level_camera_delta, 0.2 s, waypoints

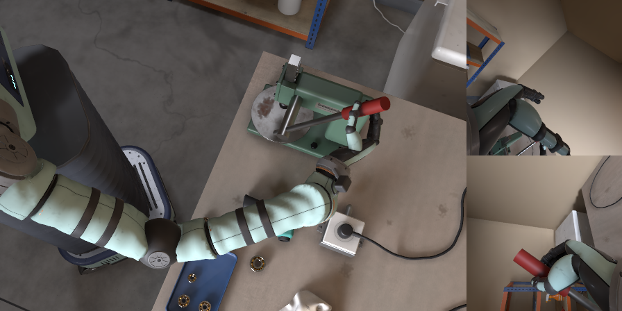R 243 805 369, 4 -47 88, 88 44 20, 18, tips 13 22 104, 17 54 105, 3 52 105. L -192 438 581, 66 -3 -75, -75 -13 -65, 81, tips 13 10 103, 18 -89 104, 3 -89 105. Camera 1230, 0 95 32, 100 0 0

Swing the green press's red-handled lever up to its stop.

R500501498500500500507t500495500i500506500m500507500 L500500499500500500500
